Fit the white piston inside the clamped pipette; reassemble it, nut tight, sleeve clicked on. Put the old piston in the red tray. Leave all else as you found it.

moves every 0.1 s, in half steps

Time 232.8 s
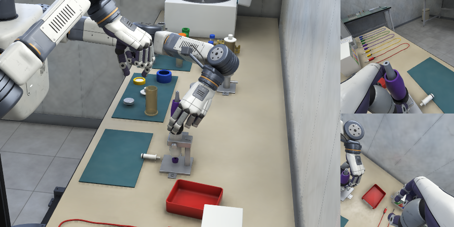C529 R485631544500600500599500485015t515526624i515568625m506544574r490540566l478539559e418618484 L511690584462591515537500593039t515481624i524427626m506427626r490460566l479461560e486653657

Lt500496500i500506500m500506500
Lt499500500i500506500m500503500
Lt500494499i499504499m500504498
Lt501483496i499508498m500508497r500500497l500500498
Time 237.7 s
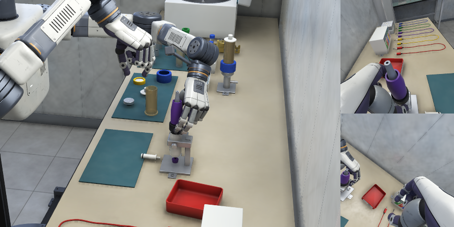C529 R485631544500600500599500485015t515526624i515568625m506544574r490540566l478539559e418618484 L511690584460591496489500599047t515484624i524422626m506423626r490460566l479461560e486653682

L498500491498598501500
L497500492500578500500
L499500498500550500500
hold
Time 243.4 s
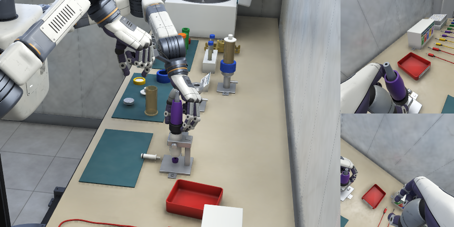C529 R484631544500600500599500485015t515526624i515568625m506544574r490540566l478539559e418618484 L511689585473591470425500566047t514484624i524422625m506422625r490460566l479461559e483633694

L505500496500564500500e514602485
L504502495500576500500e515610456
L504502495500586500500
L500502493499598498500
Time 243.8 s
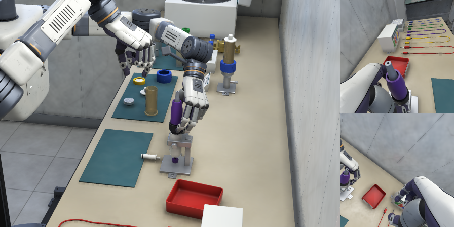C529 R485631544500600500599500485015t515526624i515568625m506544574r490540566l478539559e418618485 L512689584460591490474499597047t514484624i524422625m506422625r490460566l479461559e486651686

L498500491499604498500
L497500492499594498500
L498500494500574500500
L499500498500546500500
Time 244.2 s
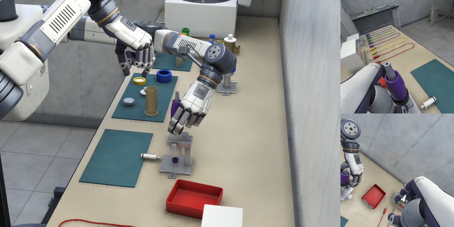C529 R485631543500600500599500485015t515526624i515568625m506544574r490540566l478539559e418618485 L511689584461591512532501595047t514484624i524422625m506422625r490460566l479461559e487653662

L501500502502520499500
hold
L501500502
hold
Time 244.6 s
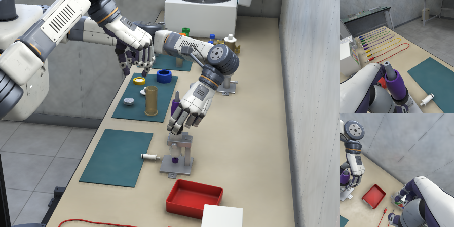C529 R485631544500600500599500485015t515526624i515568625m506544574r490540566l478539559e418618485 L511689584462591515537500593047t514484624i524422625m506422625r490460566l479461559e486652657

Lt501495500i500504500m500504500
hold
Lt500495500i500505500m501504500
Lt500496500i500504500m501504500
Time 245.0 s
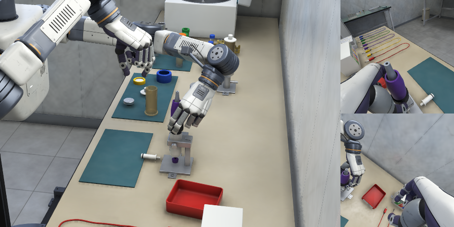C529 R485631544500600500599500485015t515526624i515568625m506544574r490540566l478539559e418618485 L511689584462591515537500593038t515480624i524427625m506427625r490460566l479461559e486652657

Lt500499500i500504500m500504500
Lt500501500i500504500m500504500
Lt500494499i500502500m500502500
Lt501482496i499506499m500506498r500500497l500500498
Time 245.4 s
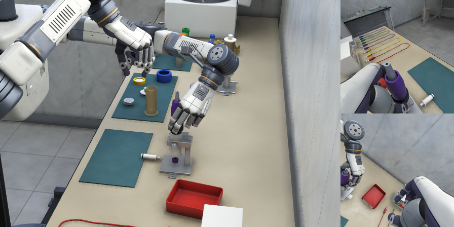C529 R485631544500600500599500485015t515526624i515568625m506544574r490540566l478539559e418618485 L511689584462591515536500593035t515479624i524429625m507429625r490460566l479461559e486652657

Lt502472492i499511497m499510496l501500497
Lt503471491i498513496m499512495r500500497
L499500498500496500500t503472491i498515496m499513495r500500497l501499497
L500500500500476500500m500513496r500500497
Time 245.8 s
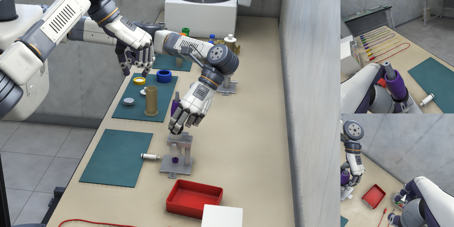C529 R485631544500600500599500485015t515526624i515568625m506544574r490540566l478539559e418618485 L511689584462591515536500593032t515477624i523430625m506430624r490460562l479460556e486653658

L502500503500452500500r500500497l500500498e505506584
L502500506500420500500t503471491i499513497r500500497l500500498
L500500507500402500500
L500500507497400500500r500499497l500499498e488478627
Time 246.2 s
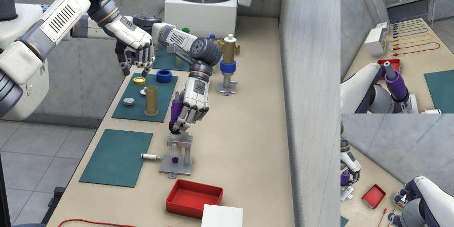C529 R485631544500600500599500485015t515526624i515568625m506544574r490540566l478539559e417618484 L511689584461592492479499598032t515477624i524430625m506430625r490460559l479460553e487654679

L499500506498410501500
L498500504500416500500e484440569
L497500502500424500500i498514496r500499499l500499499
L497500502498428501500e489430526
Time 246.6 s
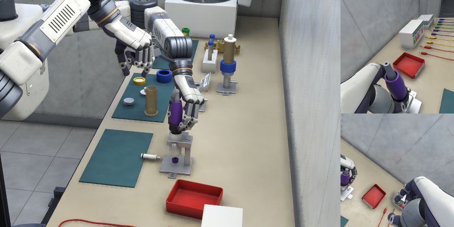C529 R484631544500600500599500485015t515526624i515568625m506544574r490540566l478539559e418618484 L511689585471592472430500572032t515477624i524430625m507430625r490459557l478458552e484643694

L497500502498430501500
L496500501498430501500r499499499
L496500501500426500500
L494500499500422500500e510488463
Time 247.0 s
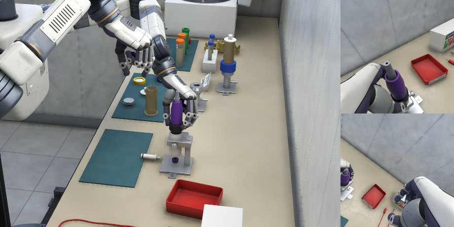C529 R485631544500600500599500485015t515526624i515568625m506544574r490540566l478539559e418618484 L511689585488591461405500530032t514477624i524430625m506430625r490458556l478458551e483635695

L494500499500410500500
L493500498498396501500e517488402
L492500496498386501500
L494500495501386502500e508498361
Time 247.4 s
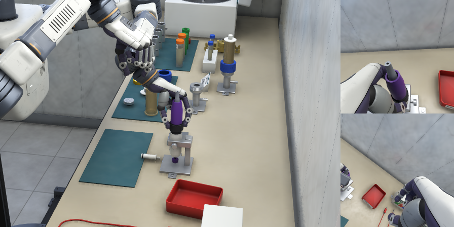C529 R484631544500600500599500485015t515526624i515568625m506544574r490540566l478539559e418618485 L510689585512591460405500470032t514477624i524430625m506430625r490458556l478458551e486633678

L494500495501402502500e501502374
L496500495503428500500e496506408
L498500497501456502500t506472491r500499500
L499500498501480502500
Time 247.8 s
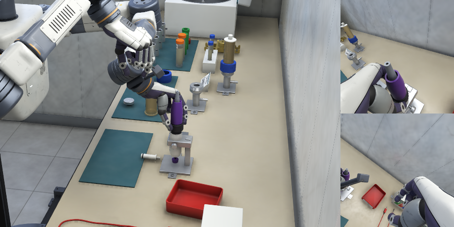C529 R485631544500600500599500485015t515526624i515568625m506544574r490540566l478539559e418618485 L510689585531591473434500425032t514477624i524430625m506430625r490457556l478458551e486634660

hold
hold
hold
L502500499500502500500t503481495i498509498m500509497
L502500499500508500500t501496499i500502499m500502499
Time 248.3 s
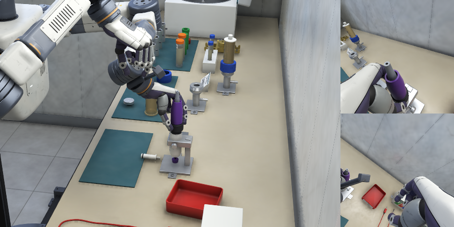C529 R485631544500600500599500485015t515526624i515568625m506544574r490540566l478539559e418618485 L510689585531591473434500425033t515477624i524430625m506430625r490457556l478458551e486634659

L502500499500524500500t500502500i500499500m500499500
L503500500500546500500t500503500i500497500m500497500
L505500504500576500500t500506500i500494500m500494500r500501501l500500501e502490593
L508502504498600501500t501506500i500494500m500493500r500502503l501502503
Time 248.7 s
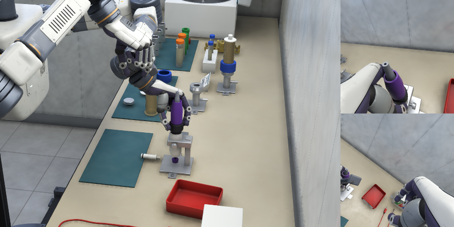C529 R485631543500600500599500485015t515526624i515568625m506544574r490540566l478539559e418618484 L511689584521591466415500448040t514481624i524426625m506426625r490457556l478458551e487633669

L508500504498612501500t500504500i500497500m500496500r500503504l500501503e489502628
L507500502500614500500t500501500m500499500r500501506l501502505e483508618
L506500501499600498500m500501500r500500504l500500503e482502586
L506500501499584498500r500500502l500500503e485494556
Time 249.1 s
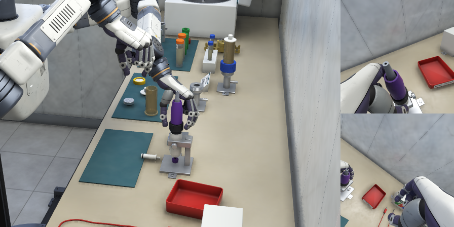C529 R485631544500600500599500485015t515526624i515568625m506544574r490540566l478539559e418618484 L511690585489592461403500526047t515484624i524423625m506422625r490459563l478460557e484634691

L506498498498574501500r500500502l500500502
L506498498498570501500r500500502
L506500498498566501500r500500502
L508500497499566498500r500500502l501500501
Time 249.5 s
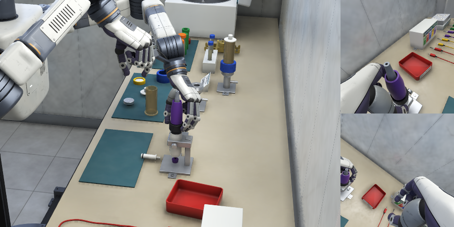C529 R485631544500600500599500485015t515526624i515568625m506544574r490540566l478539559e418618484 L511689585472591470426499568047t515484624i524423625m506423625r490460565l478460559e483635695

Re500500500 L506500495499568498500e512578479
L502500493500576500500l501501501e515598456
L501502494500588500500
L501502494500598500500
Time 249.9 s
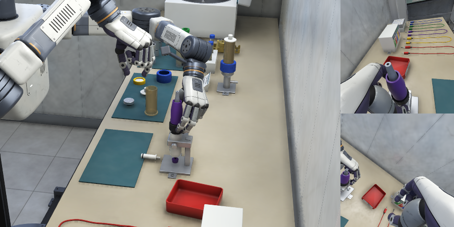C529 R485631544500600500599500485015t515526624i515568625m506544574r490540566l478539559e418618484 L512689584461591489473500596047t515484624i524423625m506423625r490460566l479461560e486651687

L500502493499604498500
L497500492499596498500
L498498494500576500500
L499498498500548500500
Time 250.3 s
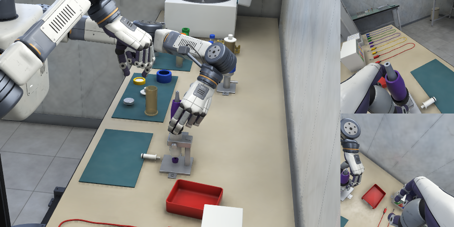C529 R485631543500600500599500485015t515526624i515568625m506544574r490540566l478539559e418618484 L511689584461591511528501596047t515484624i524423625m506423625r490460566l479461560e487653662

L500500500500522500500
hold
L501500502502500499500
hold
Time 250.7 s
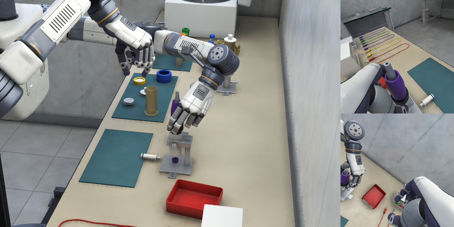C529 R485631544500600500599500485015t515526624i515568625m506544574r490540566l478539559e418618484 L511689584462591515537500593047t515484624i524423625m506423625r490460566l479461560e486652657

Lt500495500i500505500m500505500
hold
Li500505500m500505500
Lt500496500i500505500m500505500
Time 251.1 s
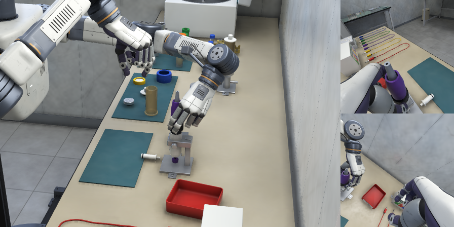C529 R485631544500600500599500485015t515526624i515568625m506544574r490540566l478539559e418618484 L511689584462591515537500593037t515480624i524428625m506428625r490460566l479461560e486652657

Li500505500m500505500
Lt501500500i499500500m500501500
Lt501490498i499505499m500504498r500500499l500500499
Lt502478494i498510497m500509496r500500497l500500497
L500500500500496500500t502472492i498514496m499513495l501500497
L501500502500478500500r500500497e504500542
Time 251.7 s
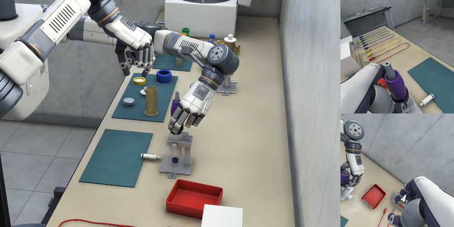C529 R485631544500600500599500485015t515526624i515568625m506544574r490540566l478539559e418618484 L511689584462591515536500593033t515477624i523430625m506430625r490460564l479461557e486652657

L502500503500456500500t503473492i499515496m500513496r500500497l501499497
L503500508500424500500t503472492i499514497m500512496
L502500509500402500500r500500497l500500498e496498641
L500500507499398498500r500500497l500500498e488468634
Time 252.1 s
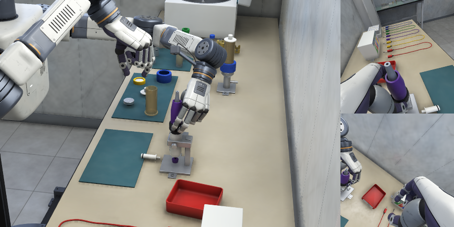C529 R485631544500600500599500485015t515526624i515568625m506544574r490540566l478539559e417618484 L511689584459591500500499600032t515478624i525431625m506431625r490460561l479460555e487653678

L499500506499408498500
L499500506498416501500
L498500504498424501500r500499498l500499498
L497500502498430501500
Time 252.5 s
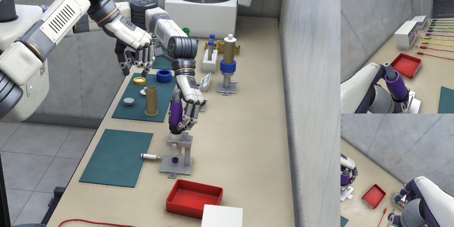C529 R484631544500600500599500485015t515526624i515568625m506544574r490540566l478539559e418618485 L511689585468592476441500581032t515477624i525431625m506431625r490460558l479460553e484643694

L497500502500434500500e492432506
L494500502501432502500r499499499l500499499
L494500502501430502500
L496502501498426501500e506486471
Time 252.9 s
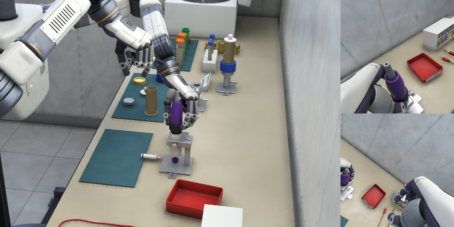C529 R485631544500600500599500485015t515526624i515568625m506544574r490540566l478539559e418618484 L511689585484592463408500540032t514477624i525430626m506430625r490459556l478459551e483632694

L494500499498418501500i497515496r500498499
L493500498500402500500e516488418
L492500496500388500500
L492500496500384500500e512494369
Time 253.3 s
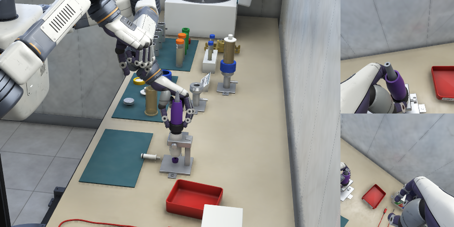C529 R485631544500600500599500485015t515526624i515568625m506544574r490540566l478539559e418618485 L511689585510591460403500477032t514477624i524430626m506430625r490457556l478458551e485630680

L494500495501394502500e504504372
L494500495501418502500e498506397
L495500496501446502500
L498502497501472502500
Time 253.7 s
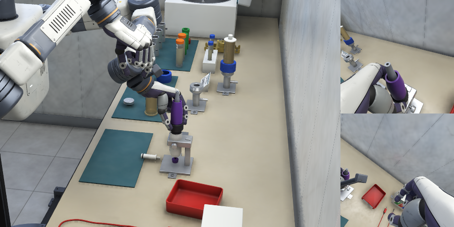C529 R485631544500600500599500485015t515526624i515568625m506544574r490540566l478539559e418618485 L510689585530591472431500427032t514477624i524430626m506430625r490457556l478458551e486631660

hold
hold
hold
L499500498500502500500t503477493i499513496m500511496
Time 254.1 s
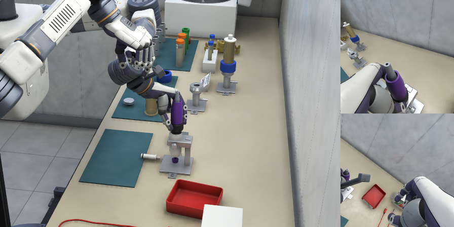C529 R485631544500600500599500485015t515526624i515568625m506544574r490540566l478539559e418618484 L510689585531591473435500424032t514477624i524430626m506430625r490457556l478458551e486632658

L500500500500506500500t501490498i499505499m500505499
L500500500500524500500t500501500i500499500m500499500
L503500500500546500500t500503500i499497500m500498500
L505502504500576500500t500505500i500496500m500496500e502490593
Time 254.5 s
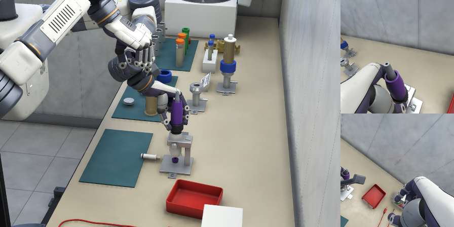C529 R484631544500600500599500485015t515526624i515568625m506544574r490540566l478539559e417618484 L510689584524591467419500441037t514479624i524427626m505427625r490457556l478458551e486631664

L508502504500598500500t500507500i500494500m500494500r500502504l500501503
L508500504500612500500t501505500m501494500e490502633
L510500503500614500500t501502500i500498500m501498500r500502507l501502506e483506618
L508498501500600500500l501501503e483504588
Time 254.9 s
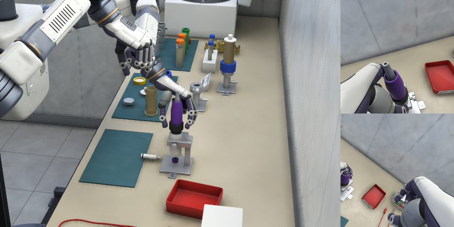C529 R485631544500600500599500485015t515526624i515568625m506544574r490540566l478539559e417618484 L511690585495592460401500512048t515484624i524422626m506422625r490459562l478460555e484631687

L507498500498586501500r500500504e485492554
L506498498498574501500t500499500r500500502l500500502
L506498498497568500500r500500502
L506500498499564498500r500500502
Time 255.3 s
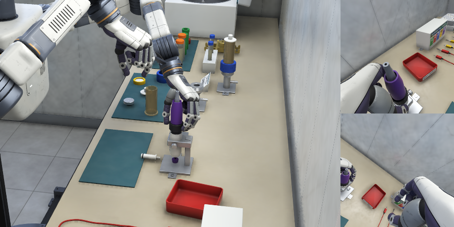C529 R484631544500600500599500485015t515526624i515568625m506544574r490540566l478539559e417618484 L511689585476591467419500559046t515484624i524422626m507423625r490460565l478461558e482631694

L508500497500562500500l500500502e509560498
L506498495500564500500e514588485
Re500500500 L504500495500574500500e514610465
L502502496500584500500
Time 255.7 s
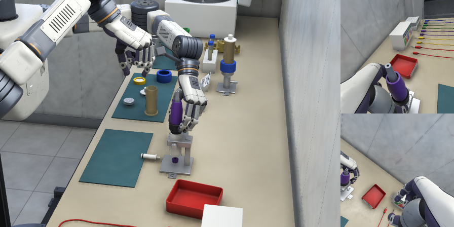C529 R485631544500600500599500485015t515526624i515568625m506544574r490540566l478539559e418618485 L511689584464591482455499589046t515484624i524423626m507423625r490459566l478461559e485646691

L501504494500594500500l501500500
L500500493499602498500
L498500491499602498500
L498500494499580498500
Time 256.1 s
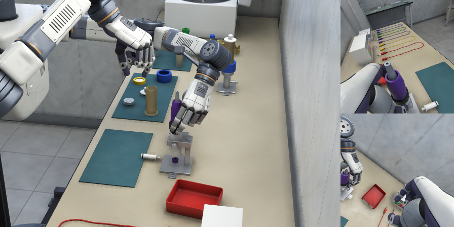C529 R485631544500600500599500485015t515526624i515568625m506544574r490540566l478539559e418618485 L511689584460591505513500599046t515484624i524423626m507423625r490459566l479461559e487654669

L498498497500554500500
L500498500502526499500
L501500502
hold
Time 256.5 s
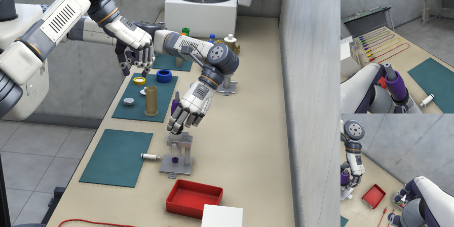C529 R485631544500600500599500485015t515526624i515568625m506544574r490540566l478539559e418618485 L511689584462591515537500593046t515484624i524423626m507423625r490459566l479461559e486652657

L501502502500500500500
hold
hold
Lt500497500i500504499m500504500
Lt500495500i500506499m500505500
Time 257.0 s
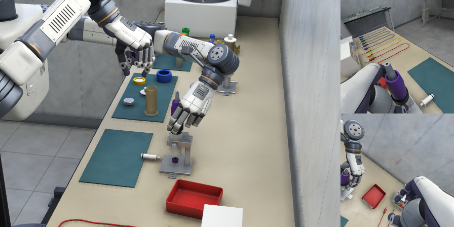C529 R485631544500600500599500485015t515526624i515568625m506544574r490540566l478539559e418618484 L511689584462591515537500593045t515483624i524424626m506424625r490459566l479461559e486652657

Li500505500m500505500
Lt500496500i500504500m500505500
Lt500497500i500504500m500505500
Lt500498500i500501500m500501500
L500500500t501485497i499507499m500507498r500500498l500500499
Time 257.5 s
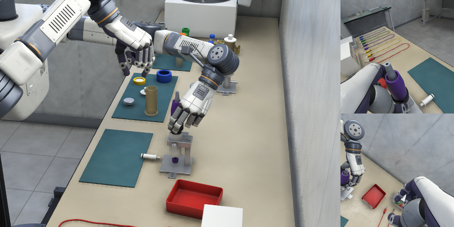C529 R485631544500600500599500485015t515526624i515568625m506544574r490540566l478539559e418618484 L511689584462591515537500593036t515479624i524429625m506429626r490459566l479461559e486652657

Lt503473492i498512497m499512495r500500497l500500497
L500500500500498500500t503467489i498516496m499516494
L500500500500482500500r500500497l501500497
L501500502500460500500t503467489i498518495m500517494r500500497
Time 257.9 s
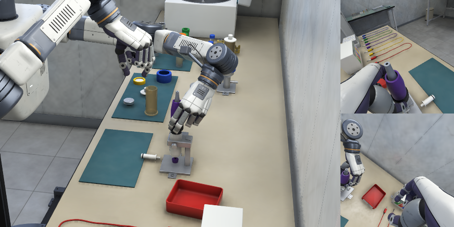C529 R485631544500600500599500485015t515526624i515568625m506544574r490540566l478539559e418618485 L511689584461591512529500596032t515477624i524431625m506431625r490460562l479461556e487653659

L502500506500430500500i498516495m500516494l501499498e505506614
L503500508500406500500t504466488r500500497l500500498
L502500509500398500500e489480636
L499500508500406500500r500499497l500500498e485464606
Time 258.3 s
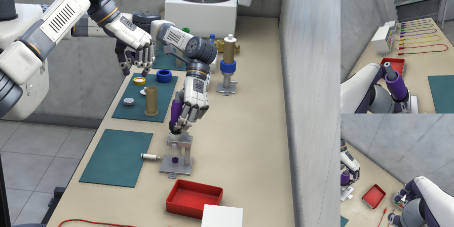C529 R484631544500600500599500485015t515526624i515568625m506544574r490540566l478539559e417618484 L511689584461592491477500597032t515477624i524431625m506431625r490460559l479460554e486652683

L499500506500412500500
L498500504500420500500
L495498504498428501500r499499498l500499499e488430531
L495500504498432501500
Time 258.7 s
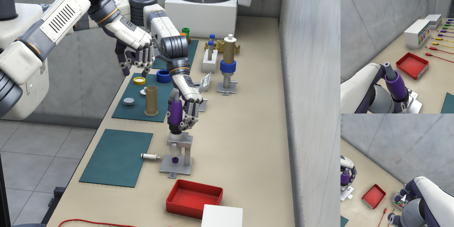C529 R485631544500600500599500485015t515526624i515568625m506544574r490540566l478539559e417618484 L511689585474591470425500566032t515477624i524431625m506431625r490458557l479459552e483641695

L495500504500430500500
L494500502501426502500
L494500499501422502500e508482467
L494500499498416501500
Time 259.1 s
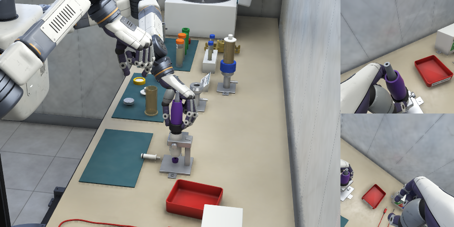C529 R485631544500600500599500485015t515526624i515568625m506544574r490540566l478539559e418618485 L511689585491591460402500521032t515477624i524430625m506430625r490458556l478459551e483634693

L493500498500400500500e517488412
L492500496500386500500
L492500496501382502500e512496363
L494500495501396502500e503502370
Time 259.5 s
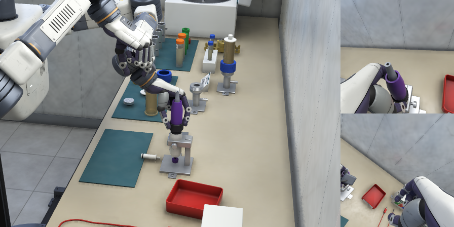C529 R485631544500600500599500485015t515526624i515568625m506544574r490540566l478539559e418618485 L510689585521591464414499449032t514477624i524431625m506430625r490458556l478459551e486633673

L494500495503418500500
L496498495501446502500
L499498498501474502500
L499496498
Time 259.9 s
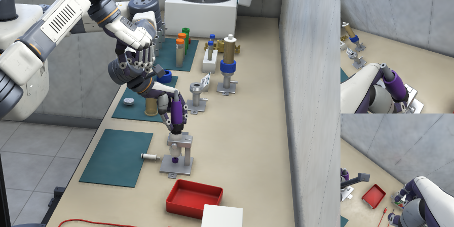C529 R485631544500600500599500485015t515526624i515568625m506544574r490540566l478539559e418618485 L510689585531591473435500424031t515477624i524431625m506430625r490458556l478459551e486634659

hold
L500496500
hold
hold
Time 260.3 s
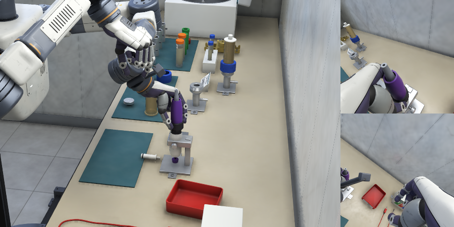C529 R485631544500600500599500485015t515526624i515568625m506544574r490540566l478539559e418618485 L510688585531591473435500424031t515477624i524431625m506430625r490458556l478459551e486634659

hold
L499484498
L499466498
L500448500
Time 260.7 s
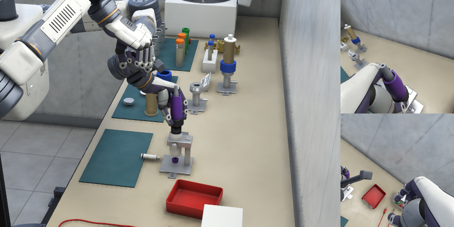C529 R485631544500600500599500485015t515526624i515568625m506544574r490540566l478539559e418618485 L510685584531591473435500424031t515477624i524431625m506430625r490458556l478459551e486632659

L501440502
L501432502e491452504
R501502502 L499434506500502500500e484434509
R507510512500496500500 L502442523500512500500e487440540
